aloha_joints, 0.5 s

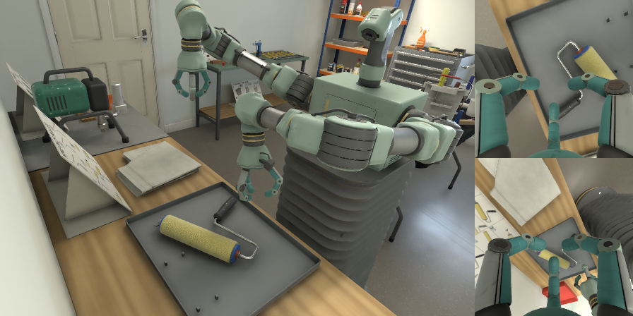R joints 132 65 -102 104 -123 144 46, 391 -388 335, 0 0 -100, -49 87 0, 28, tips 0 -22 133, 19 11 132, -19 11 133. L joints 102 -2 -96 99 -124 121 70, 403 -45 155, 8 27 -96, 97 18 14, 47, tips 0 32 132, 28 -16 132, -27 -15 132. Torso joints 323. Base. Camera 874 413 654, -57 -65 -50, -78 63 6
[1.773, -0.041, -1.674, 1.728, -2.156, 2.118, 1.222, 0.33, 0.000, 0.032, 0.132, 0.028, -0.016, 0.132, -0.027, -0.015, 0.132, 2.312, 1.136, -1.789, 1.824, -2.141, 2.507, 0.795, 0.20, 0.000, -0.022, 0.133, 0.019, 0.011, 0.132, -0.019, 0.011, 0.133, 0.323, 0.000, 0.000, 0.000]

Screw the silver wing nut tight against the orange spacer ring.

done
